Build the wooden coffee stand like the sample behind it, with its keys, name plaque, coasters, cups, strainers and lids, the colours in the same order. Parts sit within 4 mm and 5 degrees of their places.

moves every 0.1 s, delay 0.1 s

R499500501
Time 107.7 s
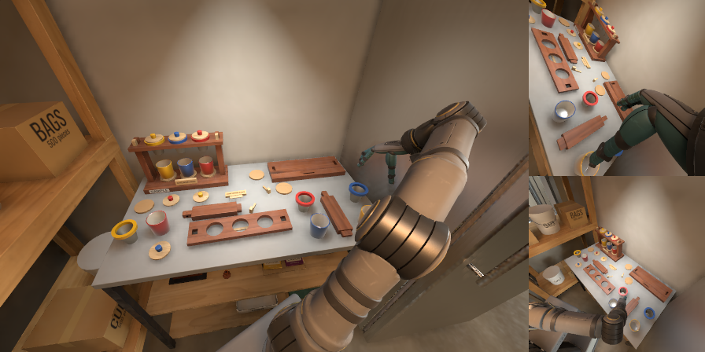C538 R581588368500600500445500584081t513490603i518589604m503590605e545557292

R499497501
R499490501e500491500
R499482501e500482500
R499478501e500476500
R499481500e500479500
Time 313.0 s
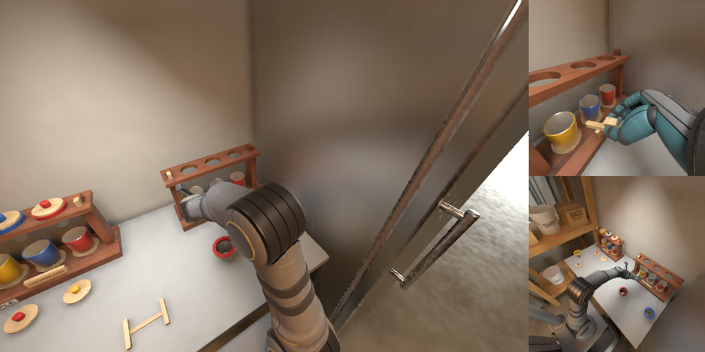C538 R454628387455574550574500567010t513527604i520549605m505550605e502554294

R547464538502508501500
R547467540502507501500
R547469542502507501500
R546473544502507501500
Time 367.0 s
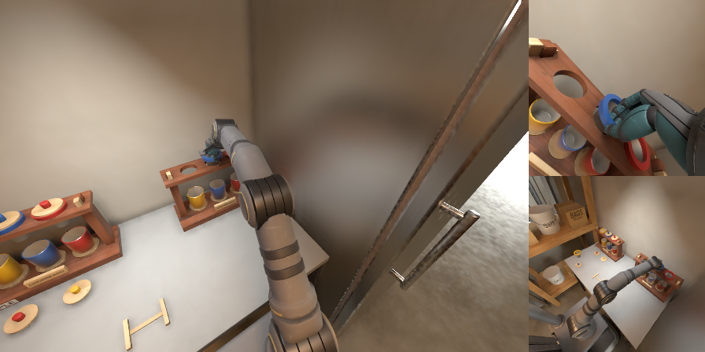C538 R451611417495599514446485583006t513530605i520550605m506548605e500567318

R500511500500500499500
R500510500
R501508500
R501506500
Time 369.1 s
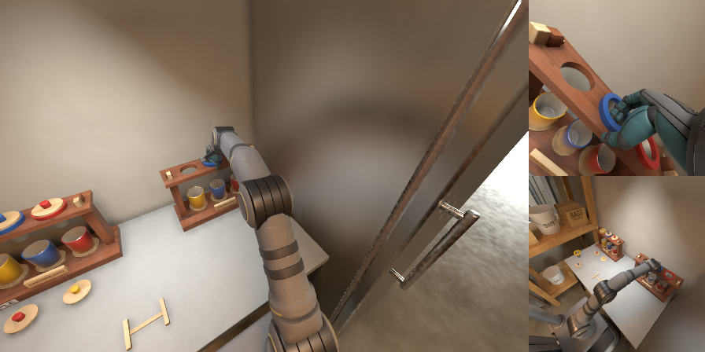C538 R451616417496599514446486583034t512514604i520561605m506560605e500568318

R501497501
R500488500t500503500
R498478496
R487474483
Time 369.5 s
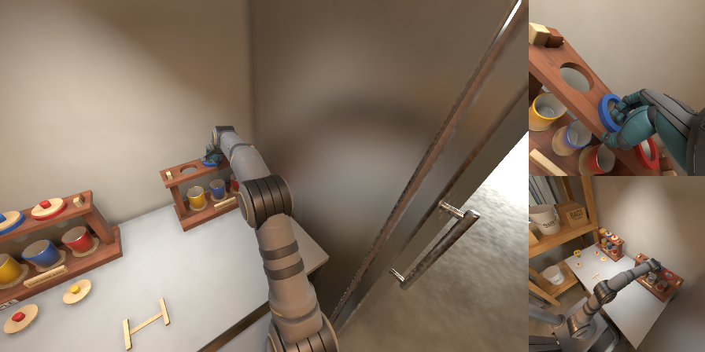C538 R451614417496599514446486583030t513518604i520560605m505560605e500567318

R476476467
R466486453
R462494446
R460502443500499500500
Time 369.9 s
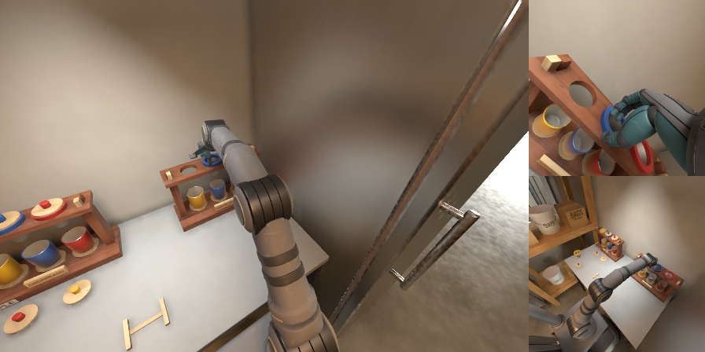C538 R443607407496599514446486583030t513518604i520560605m505560605e498561309

R460506442
R461509441499497500500
R461511441499495501500
R462512441499493501500
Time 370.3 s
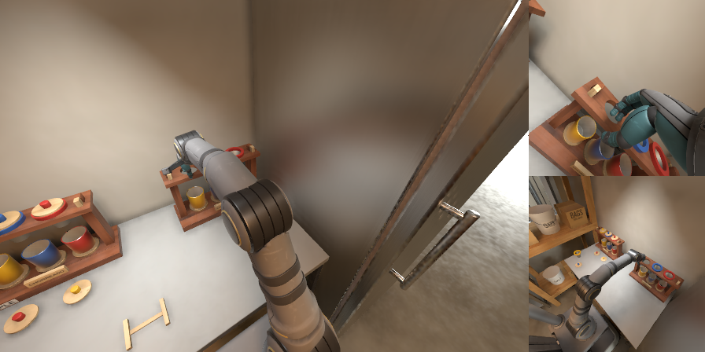C538 R430609388496599514445486582030t513518604i520560605m505560605e496557299

R462514441499492501500
R463514442499492500500
R464514445499492500500
R470512453499493500500
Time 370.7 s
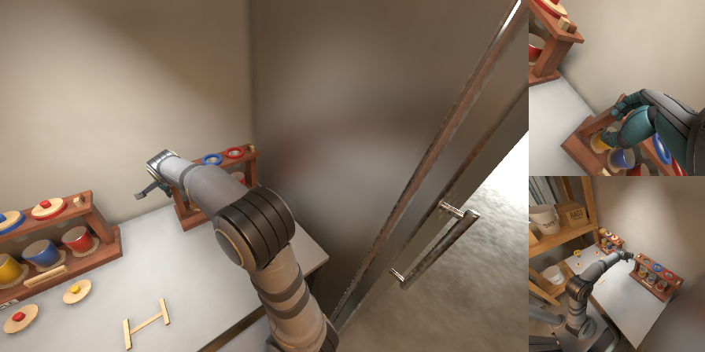C538 R417614369494599513438486577030t513518604i520560605m505560605e495555292

R477509463499494500500
R486505477499496500500
hold
R498501497
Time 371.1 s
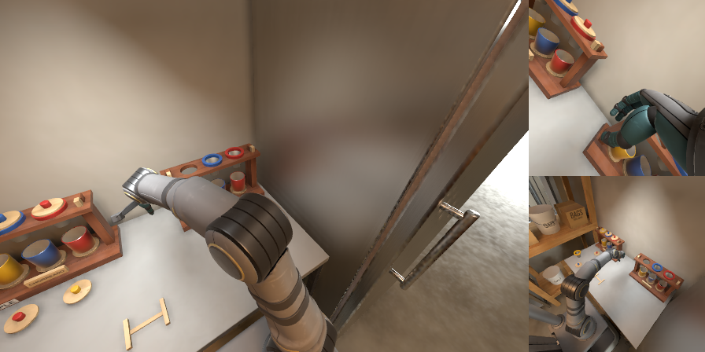C538 R410616358493599512433486573030t513518604i520560605m505560605e494555290

hold
hold
hold
B500504500
B500516500
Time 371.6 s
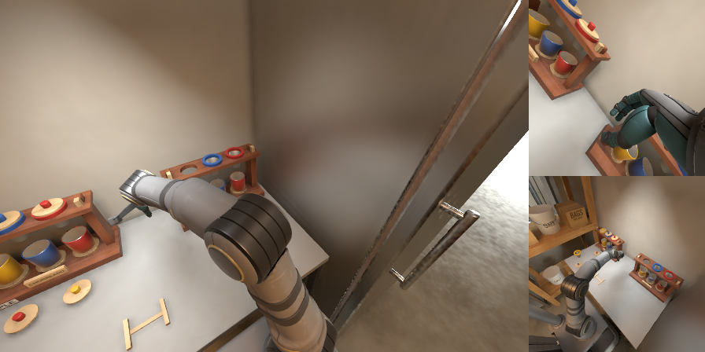C538 R410617357493599512433487573030t513518604i520560605m505560605e494555290

B500533499
B500546498
B500550498
B500546499
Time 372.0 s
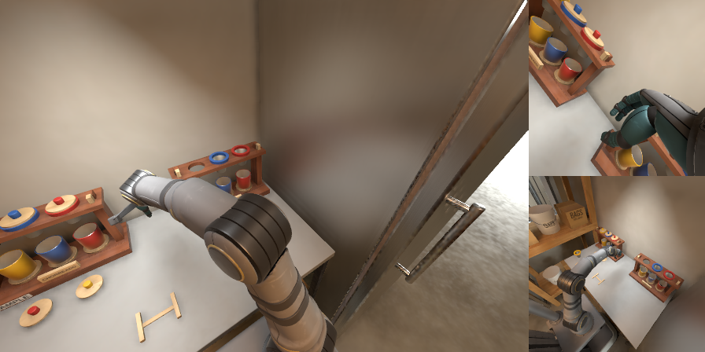C538 R405617353493599512433487573030t513518604i520560605m505560605e488555285

B499534500
B499518500
hold
hold
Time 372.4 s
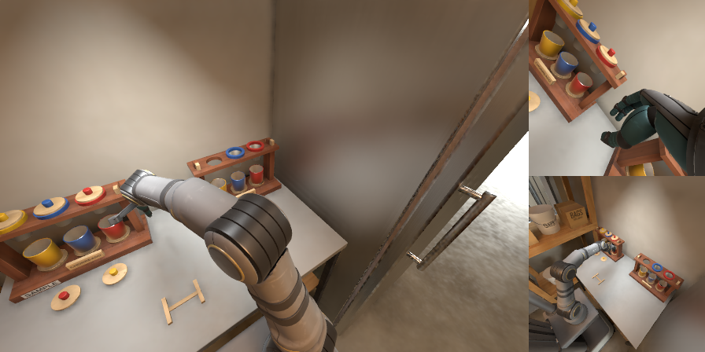C538 R410616357493599512433487573030t513518604i520560605m505560605e496554291

hold
hold
hold
hold
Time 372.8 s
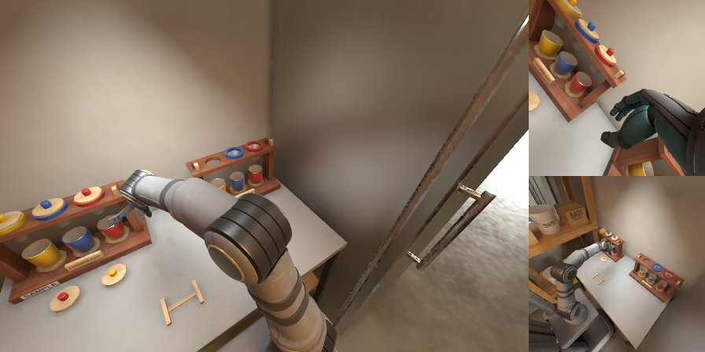C539 R410619357493599512433487573030t513518604i520560605m505560605e495557290

R493503490500496500500
R484508477499493500500
R474513462499489499500
R468516452498486498500
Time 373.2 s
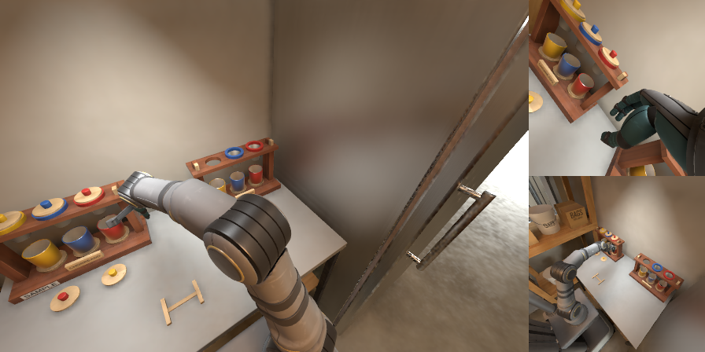C539 R407620353493599511430487570030t513518604i520560605m505560605e494557289

R465518446498485497500
R464519444498485496500
R463520443498485496500
R463519443498485496500
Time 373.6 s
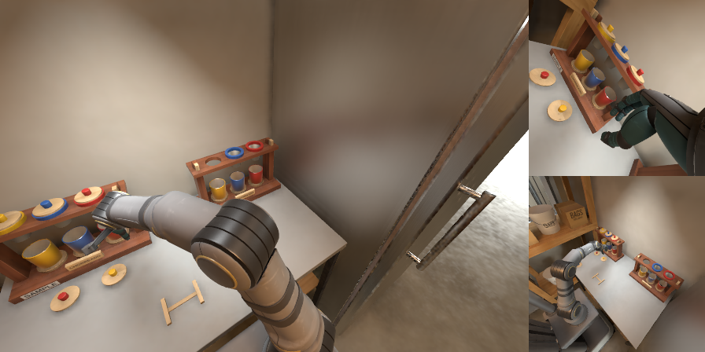C539 R396626336495600508419491558030t513518604i520560605m505560605e489559288

R464519443498485497500
R465519442499486498500
R466519442499487500500
R466519442499487501500
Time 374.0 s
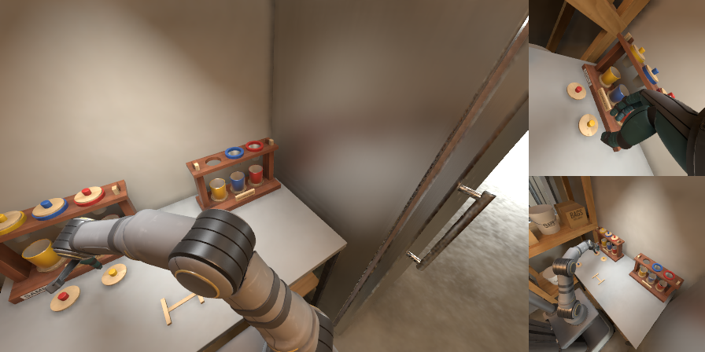C539 R384632317497600506410495544030t513518604i520560605m505560605e481563286

R467519442499487502500
R468519442500487503500
R469519441500488505500
R469518441499488506500
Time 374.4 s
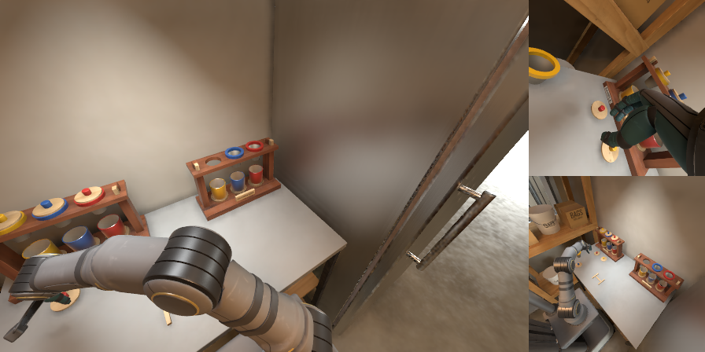C539 R372639298495600505405493531030t513518604i520560605m505560605e474568282

R469518441499488506500
R470519441499488506500
R471520441499488505500
R473520444498488504500
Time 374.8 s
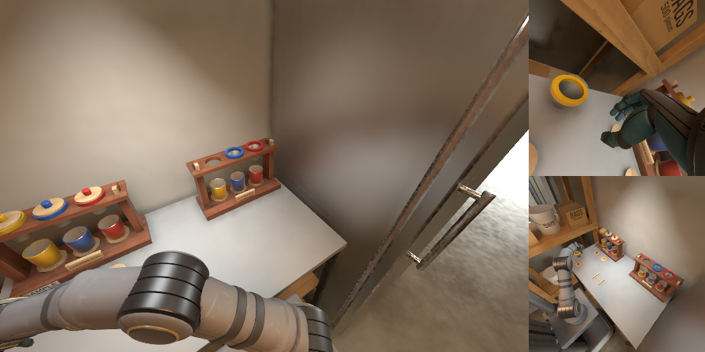C539 R362645278488599504402488518030t513518604i520560605m505560605e466575277

R479519454499490503500
R485518466499493502500
R492513481
R497507491499498501500
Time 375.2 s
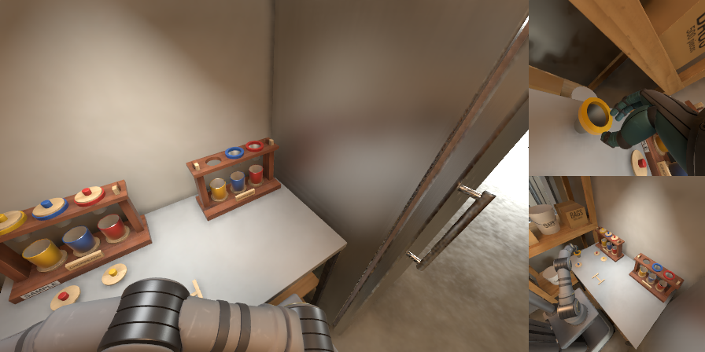C539 R355651264485599501401485508030t513518604i520560605m505560605e461583273

hold
hold
hold
hold
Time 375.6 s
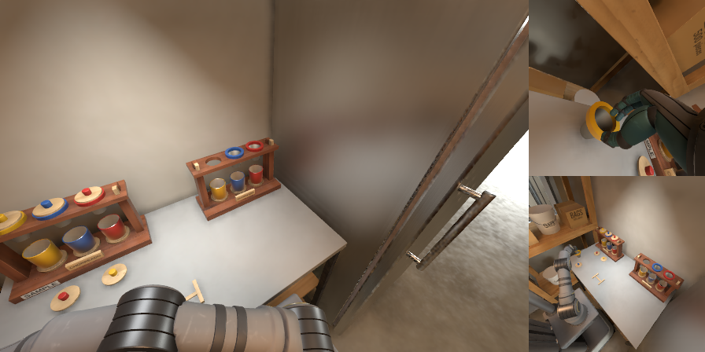C539 R354653262484599500401484506030t513518604i520560605m505560605e461583273

hold
hold
hold
R501498502
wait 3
R501507501
R501514501
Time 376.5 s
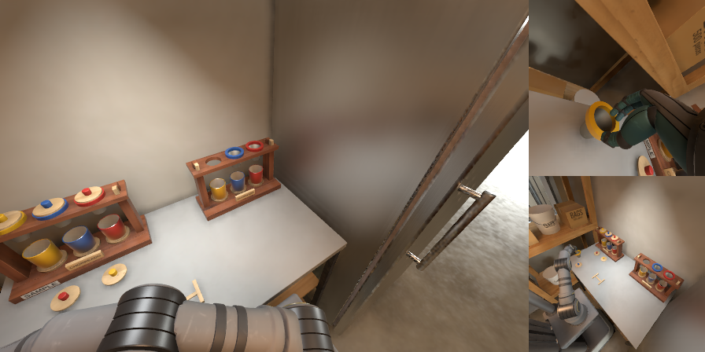C539 R354652262484599500401484507030t513518604i520560605m505560605e461583273

R502519501
R502518500
R502514500
R501511501
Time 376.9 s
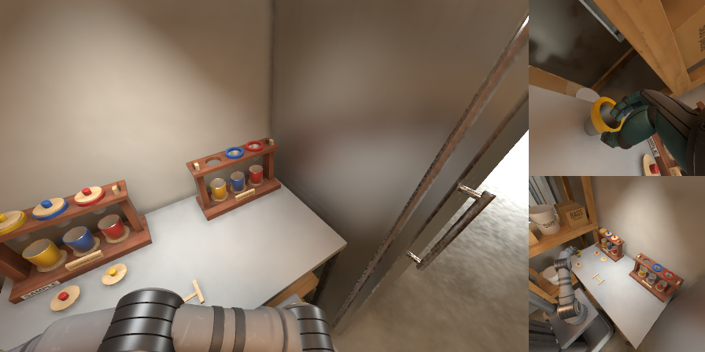C539 R355658263484599500401484507030t513518604i520560605m505560605e460585272

R501508501
R501505501
hold
hold
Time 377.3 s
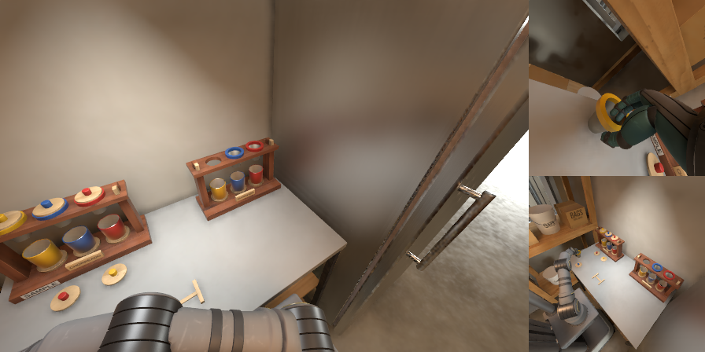C539 R355661262484599500401484507030t513518604i520560605m505560605e459586272

hold
Rt500502500i500497500m500497500
R500499501t500505500i500495500m500495500
Ri500495500
Rt500504500i500495500m500495500
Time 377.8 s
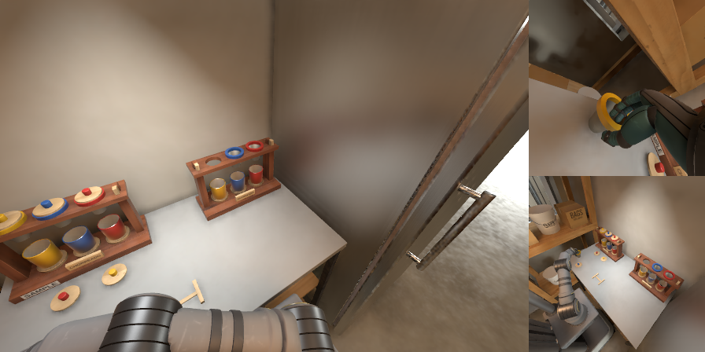C539 R355661262484599500401484507022t513522604i520556605m505557605e459586272

Rt500504500i500495500m500495500
Rt500504500i500495500m500495500
Rt500504500i500495500m500495500
Rt500504500i500494500m500495500
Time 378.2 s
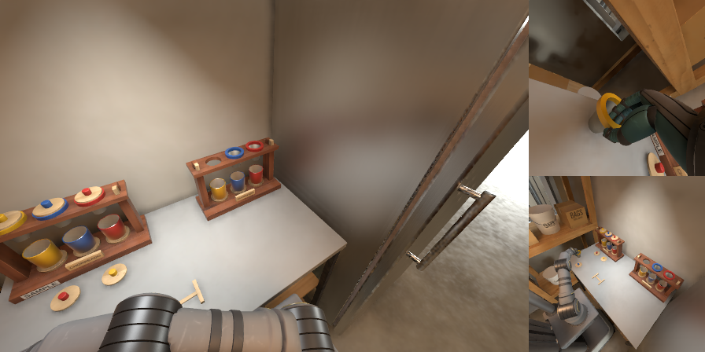C539 R355661262484599500401484507013t513526604i520551606m505551605e459586272

Rt500504500i500494500m500495500
Rt500504500i500494500m500495500
Rt500503499i500498499m500499499
Rt501509497i499496498m500497498
